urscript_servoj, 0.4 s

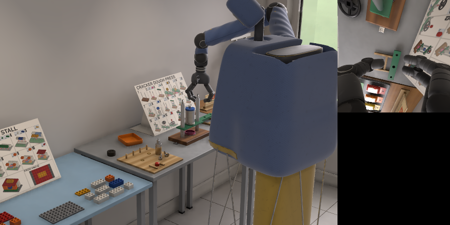R joints 116 47 -129 104 -66 12 122, 752 -370 890, -1 2 -100, 93 37 0, 43, tips 0 -33 159, 15 32 160, -15 32 160. Torso joints 651. Base. Camera -1339 1729 1815, 71 -63 -32, -66 -75 0
servoj([2.0161, 0.8266, -2.2585, 1.8144, -1.1558, 0.2150, 2.1244])
rq_move(184)
set_thumb([0.000, -0.033, 0.159])
set_index([0.015, 0.032, 0.160])
set_middle([-0.015, 0.032, 0.160])
set_torso([0.651])
set_base([0.000, 0.000, 0.0000])

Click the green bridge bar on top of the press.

servoj([1.8648, 0.8747, -2.1973, 1.6599, -1.1629, 0.1566, 2.0830])
set_torso([0.650])
